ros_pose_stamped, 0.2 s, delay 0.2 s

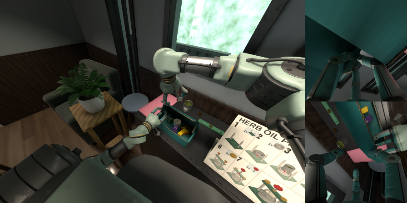R 514 135 262, 40 -11 -91, -21 96 -20, 69, tips 0 -44 146, 35 21 146, -37 22 147. L 524 188 117, 98 -16 -9, -1 42 -91, 0, tips 0 6 147, 10 -5 147, -5 -3 145. Base. Head 27 42. Camera 98 40 607, 65 34 -68, 46 -89 0
right_pose: {position: {x: 0.5140, y: 0.1353, z: 0.2617}, orientation: {x: -0.125, y: 0.970, z: -0.080, w: 0.194}}
right_gripper: {position: 0.0686}
right_thumb: {thumb_x: 0.0000, thumb_y: -0.0435, thumb_z: 0.1463}
right_index: {index_x: 0.0351, index_y: 0.0206, index_z: 0.1464}
right_middle: {middle_x: -0.0367, middle_y: 0.0217, middle_z: 0.1467}
left_pose: {position: {x: 0.5238, y: 0.1881, z: 0.1173}, orientation: {x: -0.348, y: 0.651, z: -0.409, w: 0.537}}
left_gripper: {position: 0.0000}
left_thumb: {thumb_x: 0.0000, thumb_y: 0.0055, thumb_z: 0.1467}
left_index: {index_x: 0.0096, index_y: -0.0047, index_z: 0.1467}
left_middle: {middle_x: -0.0050, middle_y: -0.0034, middle_z: 0.1455}
base: {forward: 0.0000, left: 0.0000, turn_left: 0.000}
head: {pan: 0.478, tilt: 0.739}

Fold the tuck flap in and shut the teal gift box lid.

right_pose: {position: {x: 0.4950, y: 0.1408, z: 0.2289}, orientation: {x: -0.125, y: 0.972, z: -0.075, w: 0.183}}
right_gripper: {position: 0.0709}
right_thumb: {thumb_x: 0.0000, thumb_y: -0.0437, thumb_z: 0.1462}
right_index: {index_x: 0.0378, index_y: 0.0221, index_z: 0.1460}
right_middle: {middle_x: -0.0374, middle_y: 0.0219, middle_z: 0.1466}
left_pose: {position: {x: 0.5242, y: 0.1874, z: 0.1159}, orientation: {x: -0.349, y: 0.648, z: -0.412, w: 0.537}}
left_gripper: {position: 0.0095}
left_thumb: {thumb_x: 0.0000, thumb_y: -0.0103, thumb_z: 0.1368}
left_index: {index_x: -0.0113, index_y: 0.0061, index_z: 0.1328}
left_middle: {middle_x: 0.0120, middle_y: 0.0071, middle_z: 0.1325}
